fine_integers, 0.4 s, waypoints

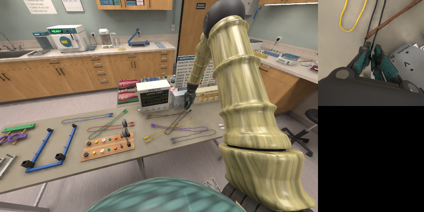R 746 -467 868, 1 0 -100, 87 50 0, 12. Base. Head -16 42. Camera 130 -22 1515, 72 -21 -67, -28 -96 0
74561,-46730,86764,15728,27142,48,1173,0,0,0,-2805,7315

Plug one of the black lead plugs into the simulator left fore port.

71857,-57330,89176,9986,29771,73,606,-5,0,-4,-2783,7311
